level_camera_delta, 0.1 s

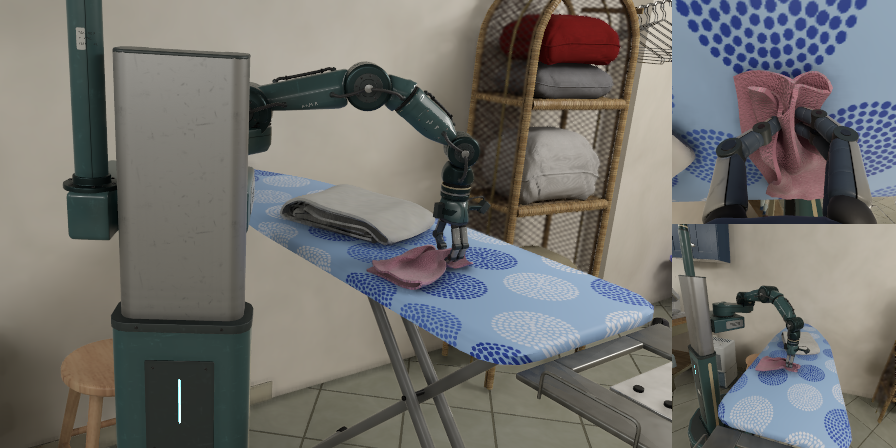R 260 461 1361, -2 100 4, 46 4 -88, 11, tips 0 -9 119, 10 17 122, -10 17 122. Camera 1385, 2 29 96, 100 -6 0

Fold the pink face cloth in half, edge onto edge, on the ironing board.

R499502501500500500501t500498501i500499499m500498500
